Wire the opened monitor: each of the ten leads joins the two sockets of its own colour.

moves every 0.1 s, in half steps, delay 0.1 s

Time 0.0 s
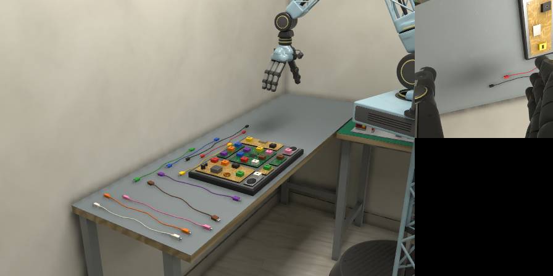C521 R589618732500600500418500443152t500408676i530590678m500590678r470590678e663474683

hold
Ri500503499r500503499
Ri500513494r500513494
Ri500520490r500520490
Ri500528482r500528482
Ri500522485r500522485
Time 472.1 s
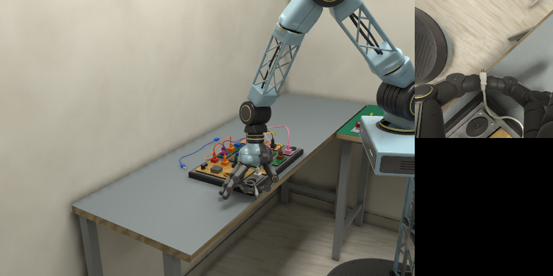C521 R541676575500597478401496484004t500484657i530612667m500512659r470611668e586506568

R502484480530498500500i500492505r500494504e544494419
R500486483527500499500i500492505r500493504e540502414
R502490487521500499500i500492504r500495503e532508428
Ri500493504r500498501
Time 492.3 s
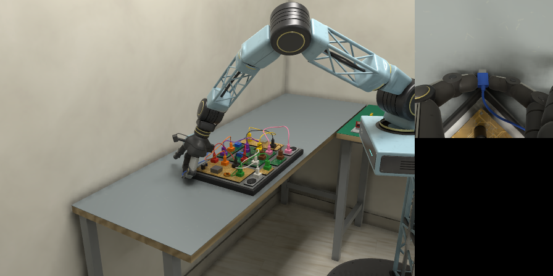C521 R477681625462593501486493599012t500480658i530621661m500515660r470622660e561537563

R500502500t500513493i500501499m500480488r500499500
R496498499t500521487i500497502m500469477r500496503
R487490498501498496500t500523485i500494505m500466473r500494505
R475480496499498484500i500493505m500466475r500495504e490532472
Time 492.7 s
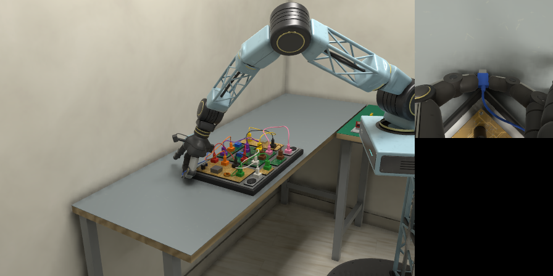C521 R477681625462593501486493599010t500481657i530618663m500515659r470617664e561537563

R468474492498498471500t500522486i500495503r500496503e481554464
R465472491499498460500i500496502r500496503e472570474
R466470495500498458500i500494504e466574495
R476478498500498464500i500492505
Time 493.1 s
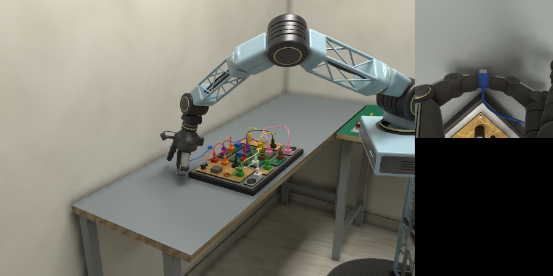C521 R471675623484599500483498599010t500481657i530609669m500515659r470610669e556550557

R485486499500500475500
R494492500500500487500
hold
hold
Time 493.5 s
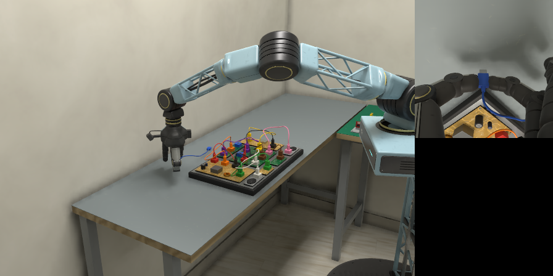C521 R468673623500600500483500599010t500481657i530602674m500515659r470609670e553556559

hold
Ri500509494r500508494
Ri500518488r500509493
Ri500519487r500509493
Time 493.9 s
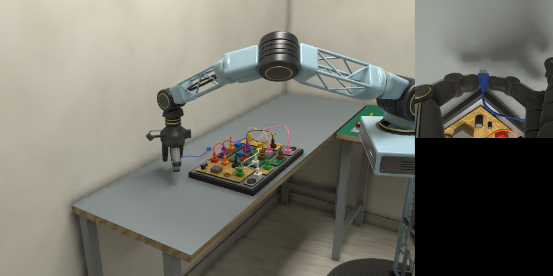C521 R468673623500600500483500598010t500481657i530609669m500515659r470613667e553556559

Ri500517487r500508493
Rr500508493
Rr500508493
hold
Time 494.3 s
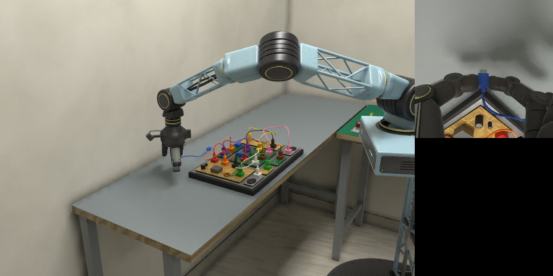C521 R468673623499600500483500598010t500481657i530625657m500515659r470617664e553556559

Rr500508493
hold
hold
R504486507
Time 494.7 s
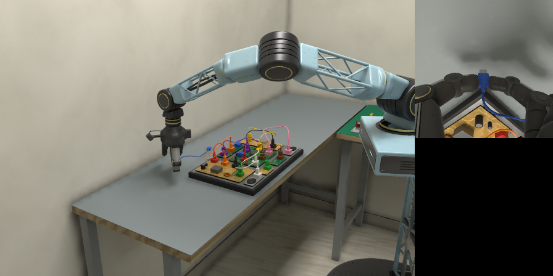C521 R468673623499600500483500598010t500481657i530626656m500515659r470621660e553556559

R510470516
R517444530
R526426544499498498500e514456516
R532406557e518446521
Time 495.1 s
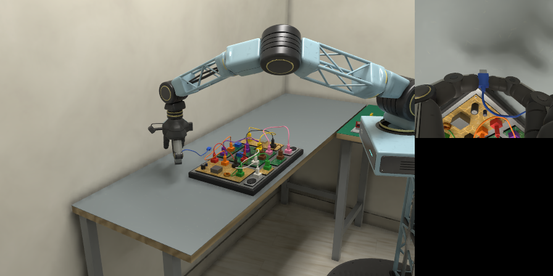C521 R471662628500600500482500598010t500481657i530626656m500515659r470622660e556549562

R537396565e522440526
R543396576e524440532
R550408584e522446539
R553420592499498498500e519452544
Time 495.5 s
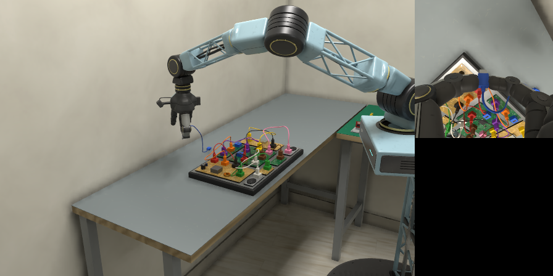C521 R479643642500600500482500598010t500481657i530626656m500515659r470622659e559539566

R557426599e517458549
R560432602e516462554
R561436604e515466556
R562438606e514468559
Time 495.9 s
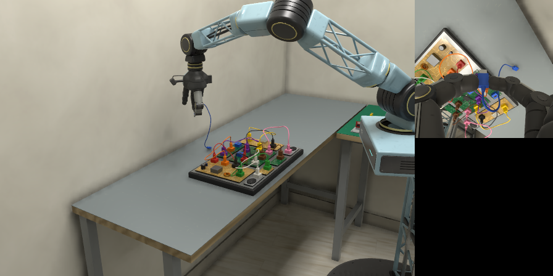C521 R492626665500600499481501598010t500481657i530626656m500515659r470622659e564527579

R561442604e514474559
R553444594502498499500e514478554
R546448579e512482547
R532450555
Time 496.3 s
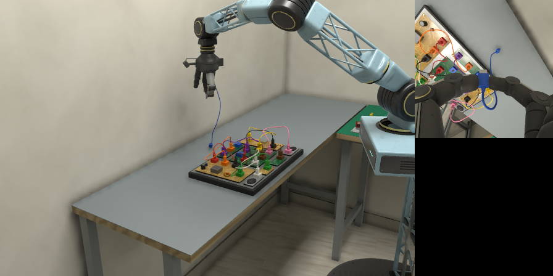C521 R504614685500600500480500598010t500481657i530626656m500515659r470622659e567522591

R520456533
R506468513
R501480504
R500490500
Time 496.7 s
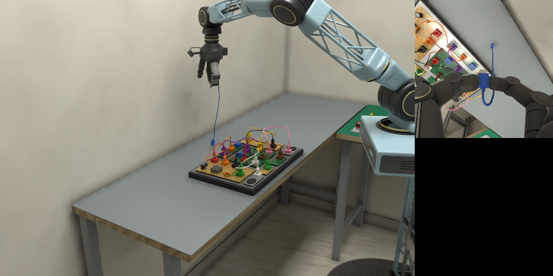C521 R506607690500600500480500598010t500481657i530626656m500515659r470622659e569520594

hold
hold
hold
R503496503
